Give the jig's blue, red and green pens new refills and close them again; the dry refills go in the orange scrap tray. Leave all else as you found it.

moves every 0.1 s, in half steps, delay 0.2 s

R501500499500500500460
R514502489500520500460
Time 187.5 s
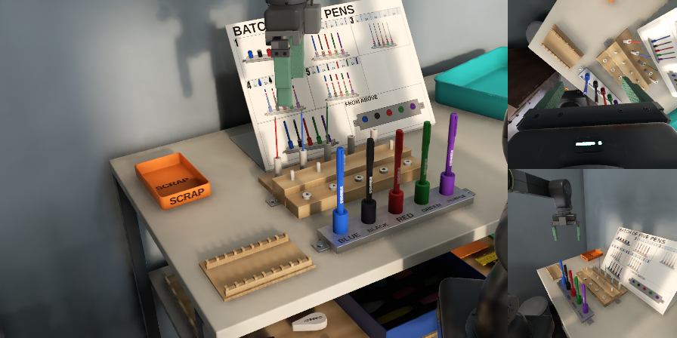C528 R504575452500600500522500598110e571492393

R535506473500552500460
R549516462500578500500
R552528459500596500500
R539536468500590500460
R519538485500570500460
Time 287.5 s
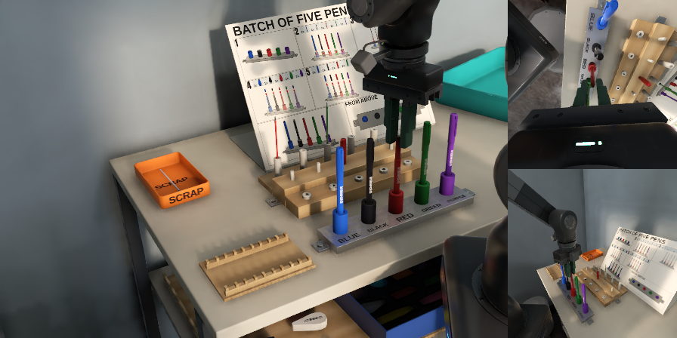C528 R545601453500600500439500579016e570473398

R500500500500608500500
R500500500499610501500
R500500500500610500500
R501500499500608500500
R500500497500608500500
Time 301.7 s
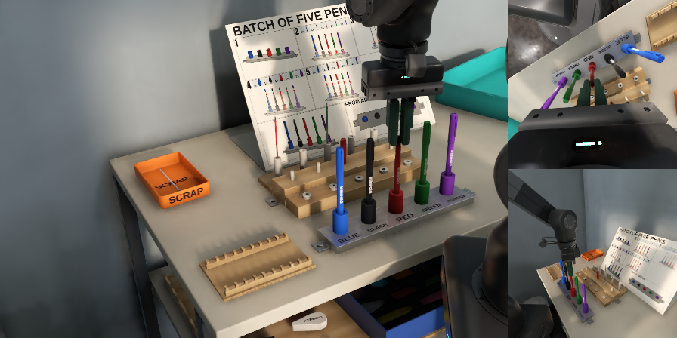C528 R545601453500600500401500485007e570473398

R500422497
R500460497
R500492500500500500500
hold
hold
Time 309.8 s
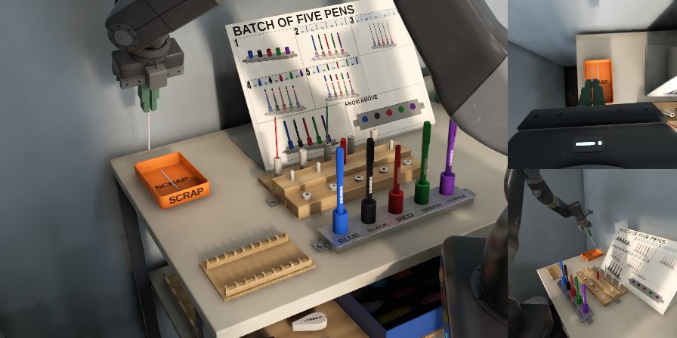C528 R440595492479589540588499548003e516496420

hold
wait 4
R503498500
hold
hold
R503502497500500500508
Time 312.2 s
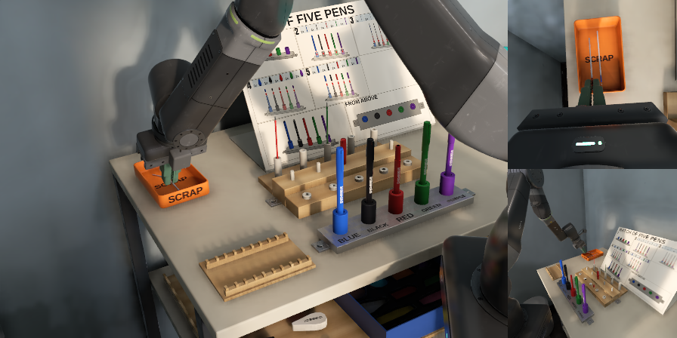C528 R447626479478588542588500547003e508504421

hold
hold
hold
R501498499500500500511
hold
hold
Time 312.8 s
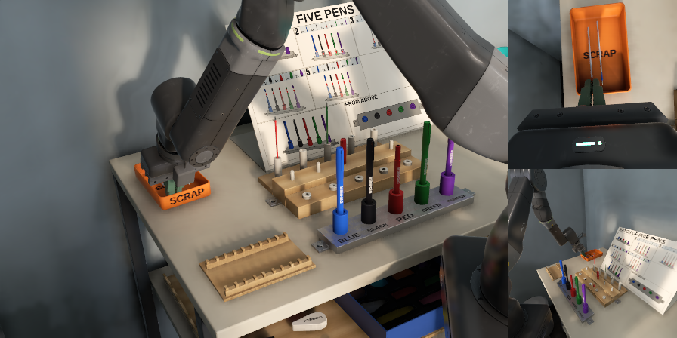C528 R448632477478588542588500547003e505507423

hold
hold
hold
R501488501
R501472501
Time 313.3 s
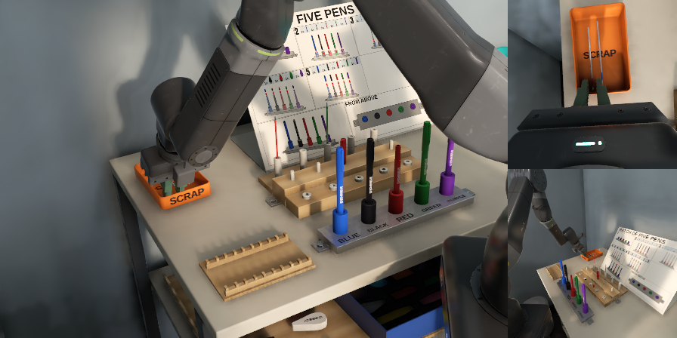C528 R448632477478588542588500547014e505507422

R504448499496502498500
R508426500490502496500
R518412499486500491500
R530408499483500491500
R544412503482500490500
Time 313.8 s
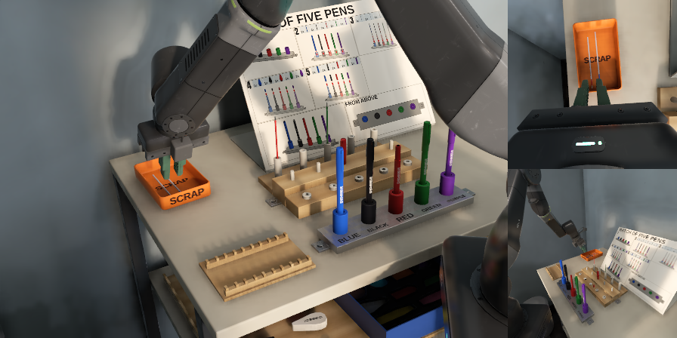C528 R449619478480590538588500547014e511501419

R561422509480500488500
R575436515479500490500
R587452519479500490500
R597468521482500490500
R600480521485500490500
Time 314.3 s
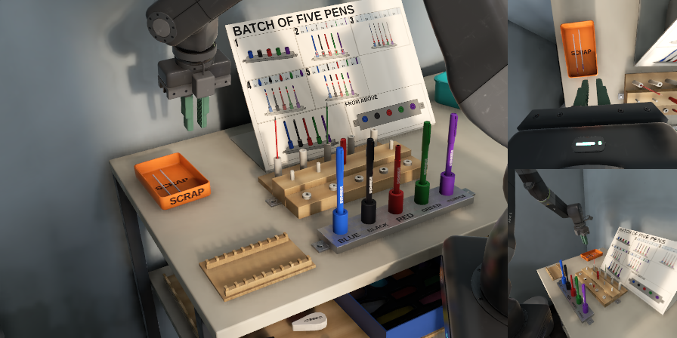C528 R464598480488597521588501547014e526489417

R601490522485500490500
R600494524485500490500
R587506519486502491500
R562526510487502493500
R535540505492500494500
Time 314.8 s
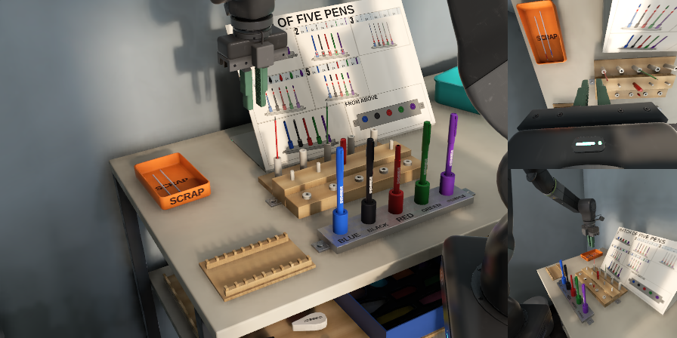C528 R491595487496600505588501547014e539485422

R514544500
R504534499
R501514499
hold
hold
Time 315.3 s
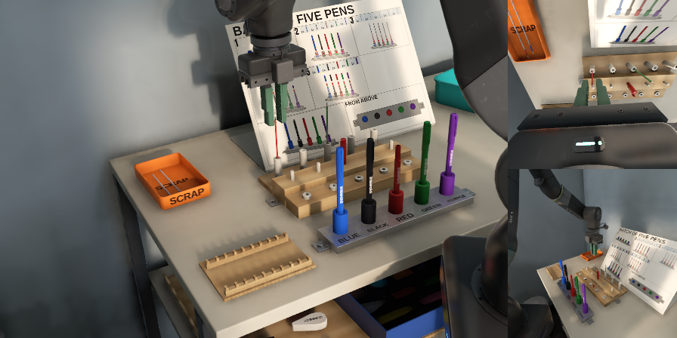C528 R497604488500600500588500547014e538487427

hold
hold
R500498497
hold
R500500497
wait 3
R502498496500500500486
hold
R501498499
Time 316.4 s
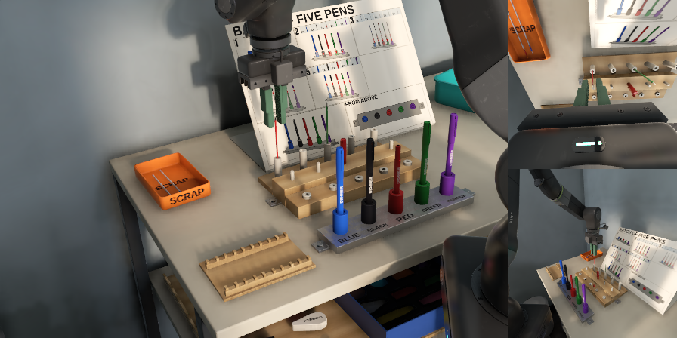C528 R497604488500600500588500547014e537488428

hold
R501498499
hold
R500488497
R500468497
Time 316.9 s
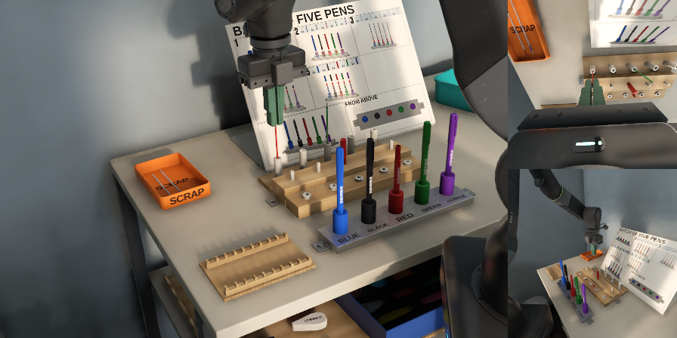C528 R497604488500600500588500547003e537487428

R501450499
R503440497
R506426494
R512410489
R529410478499502499500
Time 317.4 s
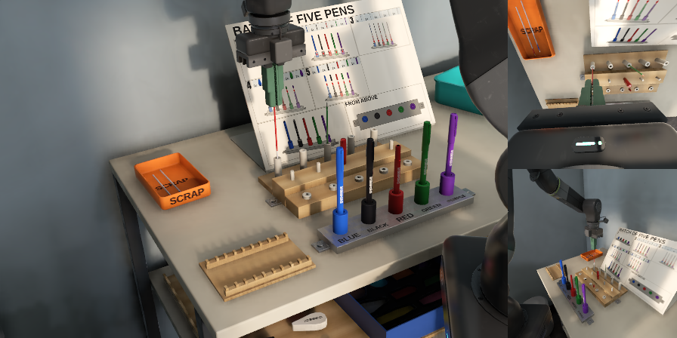C528 R497593488500600500588500547003e541485424

R550422463
R566442451
R579466441500502500500
R584482437
R584486437
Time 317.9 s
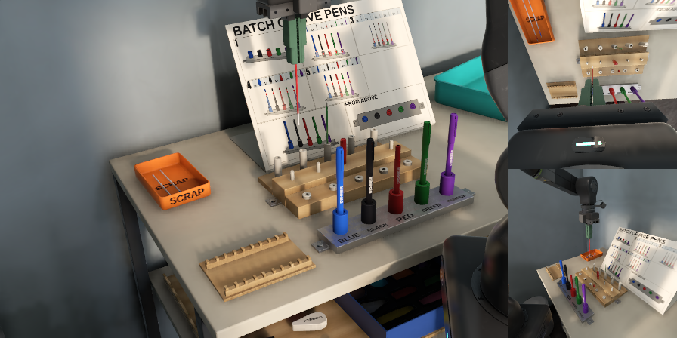C528 R509573479500600500589500546003e555477411

R584488437
R586490437499502499500
R585490439
R579490441
R562500452
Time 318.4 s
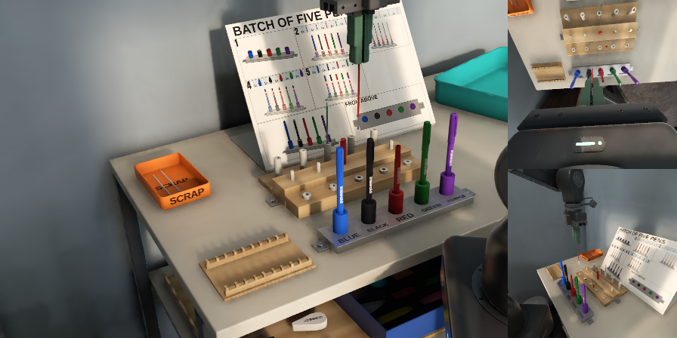C528 R533570462499600500589501545003e575473392

R538514470
R517516486
R507508496500502500500
hold
hold
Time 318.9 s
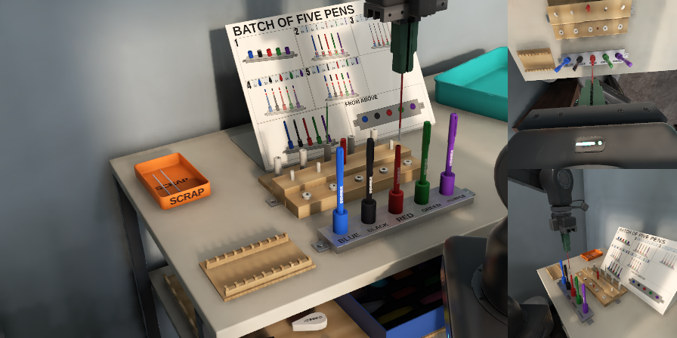C528 R545571453500600500590500544003e586473380

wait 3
R497502500
hold
R499500501
hold
hold
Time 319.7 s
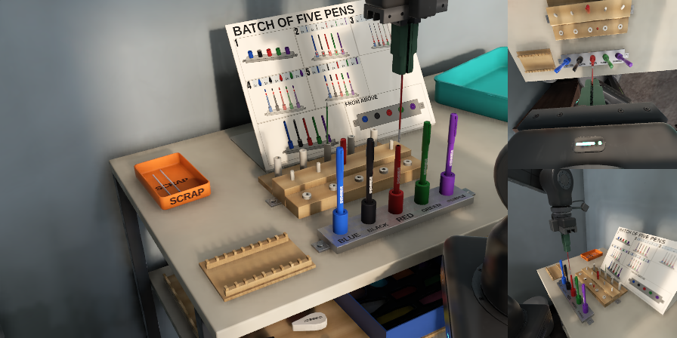C528 R545572453500600500590500544003e586473380

R499506499
R497512500
R499510501
R500510500
R500530500
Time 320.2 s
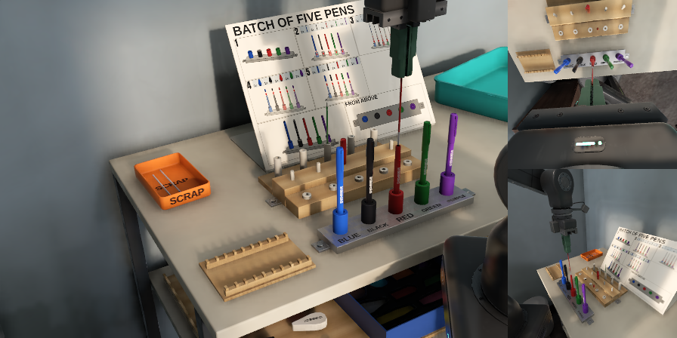C528 R545573453500600500590500544003e585473381

R500552500
R500564500
R499568499
R499572499
R500570500
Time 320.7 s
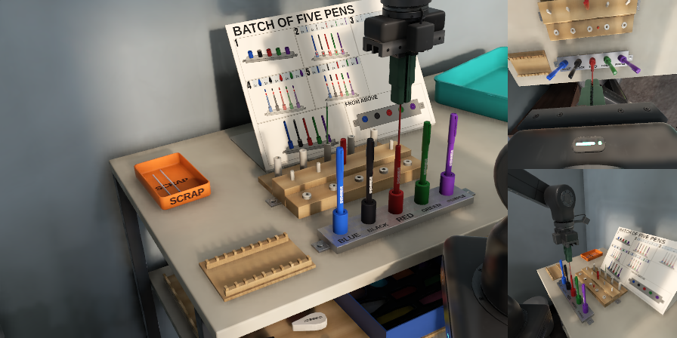C528 R545585453500600500590500544003e580473386

R500558500
R501544499
R501524499
hold
R499500499
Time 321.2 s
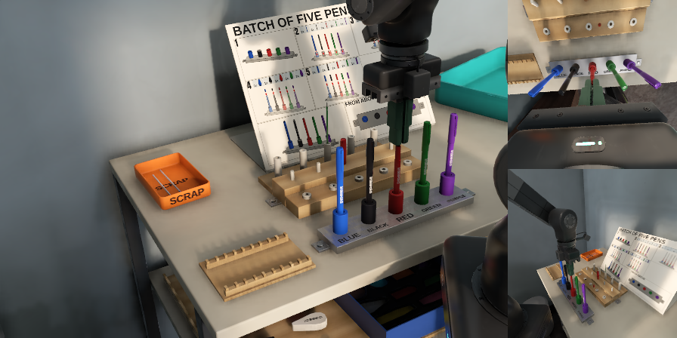C528 R545601453500600500590500544003e571473397

hold
R499498499500500500515
hold
R500500500
hold
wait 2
